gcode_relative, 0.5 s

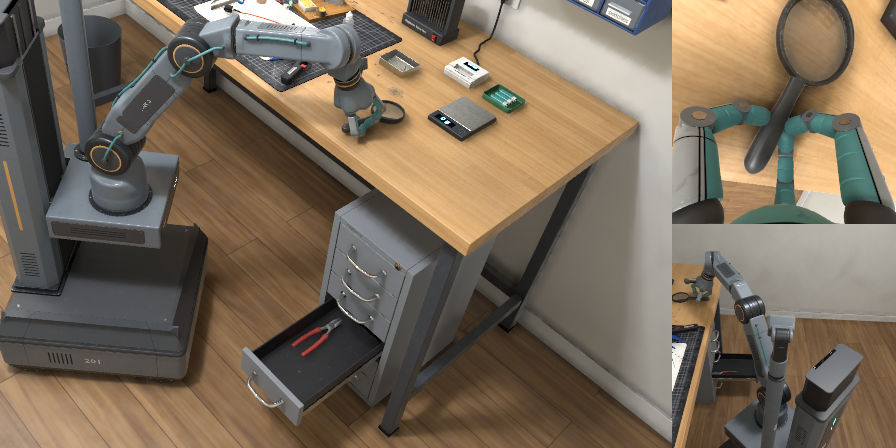R 661 -51 906, 38 19 -91, 67 -73 13, 13, tips 0 -24 132, 5 7 131, -8 7 130. Camera 480 -1410 1912, 8 71 -70, 99 2 13

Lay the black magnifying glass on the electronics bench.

G91 G1 X0.6 Y0.6 Z-2.5 A0.0 B0.0 C0.0 S0.0
